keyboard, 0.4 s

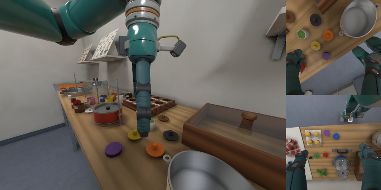R 339 -53 -183, 0 100 -1, -70 1 72, 126, tips 0 -75 146, 12 74 147, -12 74 147. L -3 73 197, -2 100 1, 5 1 -100, 126, tips 0 85 140, 12 -84 141, -12 -83 141. Base. Head 46 14. Camera 229, 0 25 97, 100 0 0

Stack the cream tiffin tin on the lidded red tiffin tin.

L> d69 f22 s48 e2
